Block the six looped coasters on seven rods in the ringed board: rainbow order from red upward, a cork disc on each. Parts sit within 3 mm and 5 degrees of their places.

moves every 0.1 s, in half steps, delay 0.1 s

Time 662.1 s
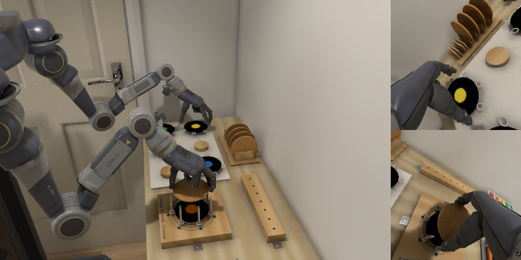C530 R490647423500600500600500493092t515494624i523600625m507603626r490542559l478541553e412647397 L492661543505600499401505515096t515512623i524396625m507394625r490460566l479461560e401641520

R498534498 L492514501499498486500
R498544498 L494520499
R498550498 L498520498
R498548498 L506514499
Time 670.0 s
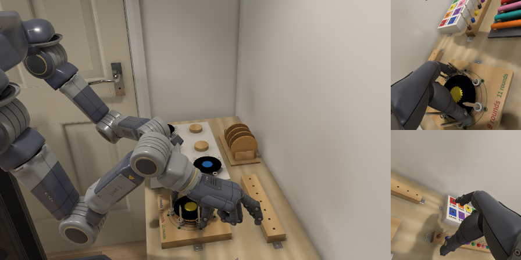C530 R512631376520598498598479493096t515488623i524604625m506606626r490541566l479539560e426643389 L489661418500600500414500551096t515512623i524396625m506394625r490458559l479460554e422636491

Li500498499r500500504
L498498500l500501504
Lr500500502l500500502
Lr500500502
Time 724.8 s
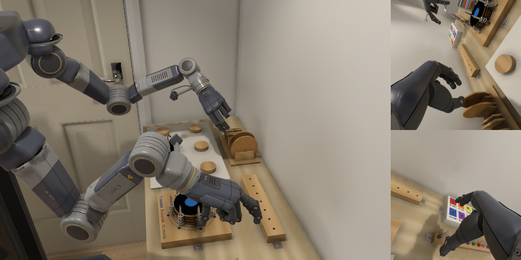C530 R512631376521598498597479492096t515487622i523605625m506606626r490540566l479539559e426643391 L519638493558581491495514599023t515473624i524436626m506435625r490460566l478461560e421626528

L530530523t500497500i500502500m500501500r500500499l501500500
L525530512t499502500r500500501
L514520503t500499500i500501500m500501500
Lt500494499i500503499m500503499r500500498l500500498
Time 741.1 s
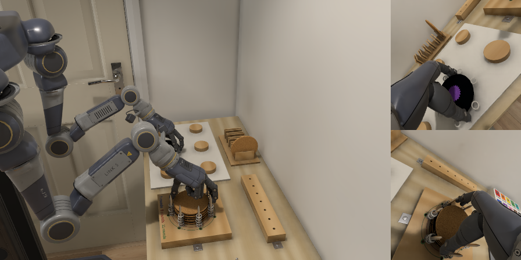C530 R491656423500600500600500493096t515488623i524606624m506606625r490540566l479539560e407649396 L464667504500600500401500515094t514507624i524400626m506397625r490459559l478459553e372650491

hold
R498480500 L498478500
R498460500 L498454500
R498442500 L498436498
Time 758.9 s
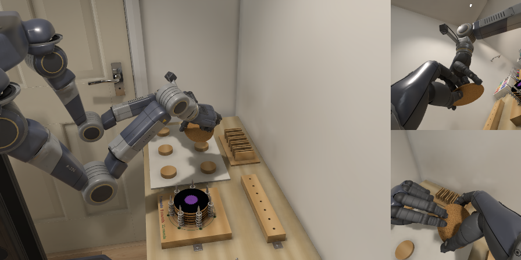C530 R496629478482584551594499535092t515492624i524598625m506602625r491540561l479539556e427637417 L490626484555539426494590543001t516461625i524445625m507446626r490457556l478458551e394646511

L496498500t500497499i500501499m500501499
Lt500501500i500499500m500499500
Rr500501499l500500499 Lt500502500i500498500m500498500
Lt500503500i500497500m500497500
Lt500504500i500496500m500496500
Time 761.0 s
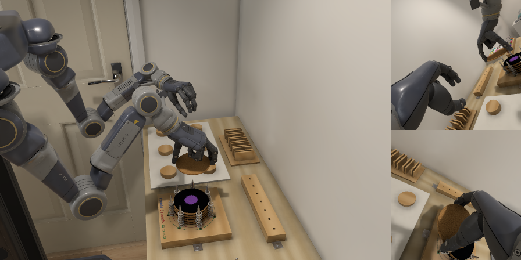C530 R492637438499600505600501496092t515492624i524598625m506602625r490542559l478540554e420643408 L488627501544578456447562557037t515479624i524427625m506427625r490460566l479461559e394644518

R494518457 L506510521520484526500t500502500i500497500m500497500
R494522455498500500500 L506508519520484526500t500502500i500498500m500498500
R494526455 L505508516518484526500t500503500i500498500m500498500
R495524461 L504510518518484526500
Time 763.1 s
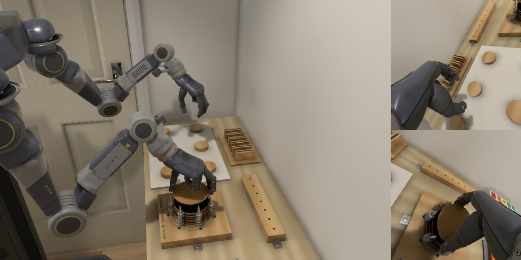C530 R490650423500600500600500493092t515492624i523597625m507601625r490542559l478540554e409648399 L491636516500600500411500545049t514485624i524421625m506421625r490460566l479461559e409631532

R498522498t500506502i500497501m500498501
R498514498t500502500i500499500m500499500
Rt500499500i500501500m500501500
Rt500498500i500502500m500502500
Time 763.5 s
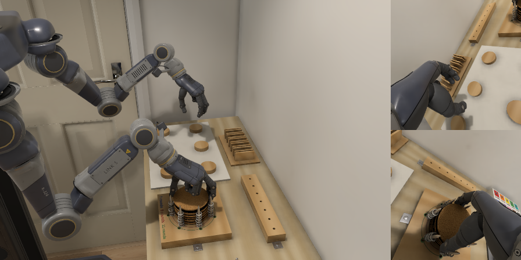C530 R490654423500600500600500493094t515491624i523598625m507602625r490542559l478540554e407648398 L491636516500600500411500545049t514485624i524421625m506421625r490460566l479461559e409631532

Rt500497500i500503500m500504500
R502500498t500497499i500504500
R504500498i500506499r500499503l500500502
Rt500499500r500498503
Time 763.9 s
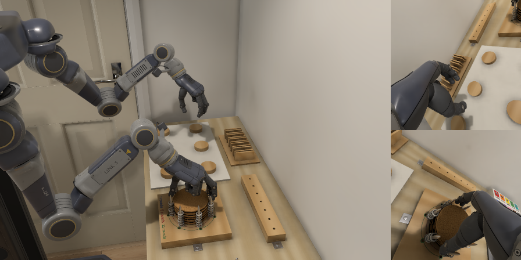C530 R491654423500600500600500493096t515487623i523604624m507606625r490541560l478540554e407648398 L491636516500600500411500545049t514485624i524421625m506421625r490460566l479461559e409631532

Rr500498504
Rr500499503l500500502
hold
R498496498r500500502
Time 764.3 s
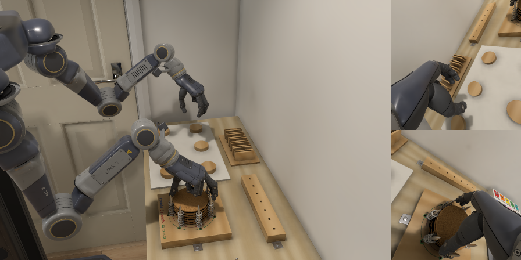C530 R491654423500600500600500493096t515487623i523606624m507606625r490540564l478540557e407648398 L491636516500600500411500545049t514485624i524421625m506421625r490460566l479461559e409631532

R498482498l501500502
R498462498
R498446500r500501501
R500436496l500499501
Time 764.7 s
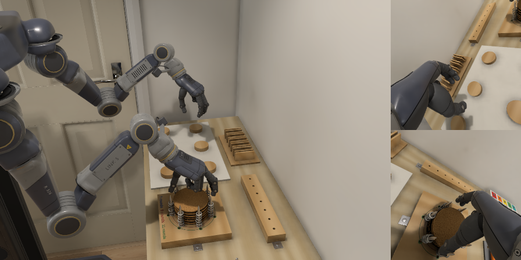C530 R491646423500600500600500493096t515487623i523606624m507606625r490540565l479540559e412647400 L491636516500600500411500545049t514485624i524421625m506421625r490460566l479461559e409631532

R508436477500500498500
R516446453501500494500
R526464432499500492500
R533482415499500490500
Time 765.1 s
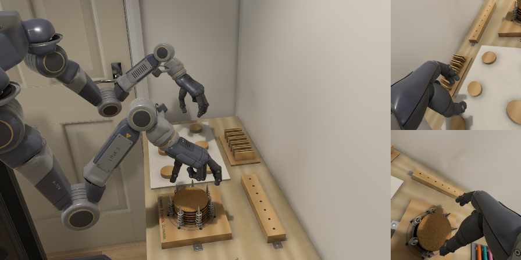C530 R495635414504600500600496493096t515487623i523606624m507606625r490540566l478539559e420644402 L491636516500600500411500545049t514485624i524421625m506421625r490460566l479461559e409631532

R536488409499500488500
R534490409499502488500
R536490411499502488500
R536492411499500488500
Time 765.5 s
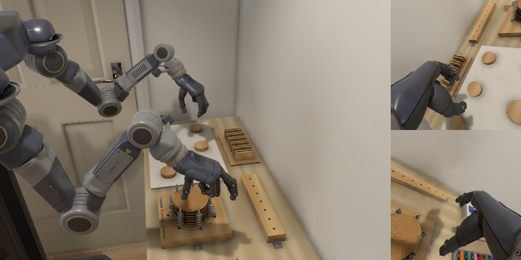C530 R504633394512599499599488493096t515487623i523606624m507606625r490540566l478539559e422644398 L491636516500600500411500545049t514485624i524421625m506421625r490460566l479461559e409632532

R533492415499500488500
R529492422499502490500
R521492442499502492500
R513496463501500494500
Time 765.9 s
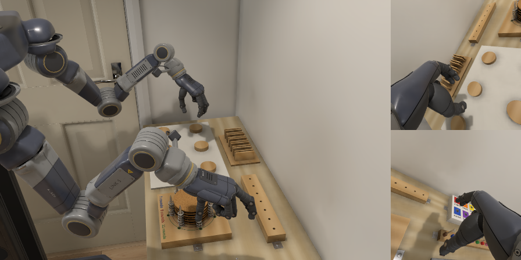C530 R511631378519598499598481492096t515487623i523606624m507606625r490540566l478539559e426643394 L491636516500600500411500545049t514485624i524421625m506421625r490460566l479461559e409632532

R506498482
R501498494
hold
hold
hold
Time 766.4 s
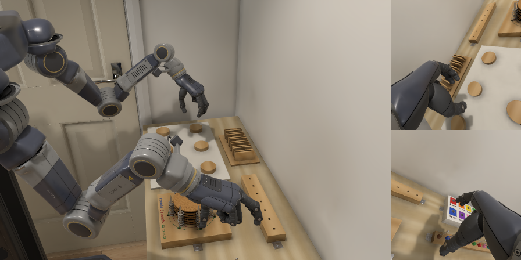C530 R512631375521598499598479492096t515487623i523606624m507606625r490540566l478539559e427642393 L491636516500600500411500545049t514485624i524421625m506421625r490460566l479461559e409632532

hold
R498500502
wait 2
R496498500
hold
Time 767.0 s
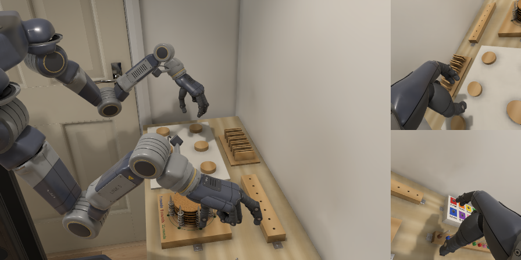C530 R512631376521598499598479492096t515487623i523606624m507606625r490540566l478539559e426642393 L491636516500600500411500545049t514485624i524421625m506421625r490460566l479461559e409631532

hold
hold
hold
hold
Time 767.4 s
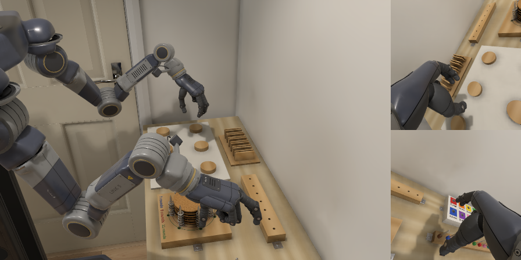C530 R512631376521598499598479492096t515487623i523606624m507606625r490540566l478539559e426643393 L491636516500600500411500545049t514485624i524421625m506421625r490460566l479461559e409631532

hold
hold
hold
hold
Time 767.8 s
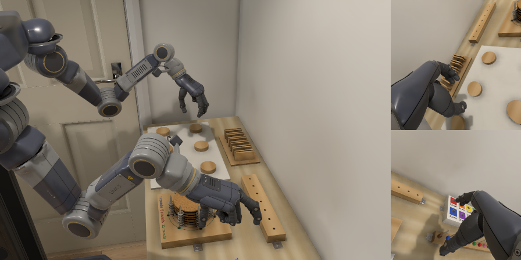C530 R512631376521598499598479492096t515487623i523606624m507606625r490540566l478539559e426643393 L491636516500600500411500545049t514485624i524421625m506421625r490460566l479461559e409631532

done
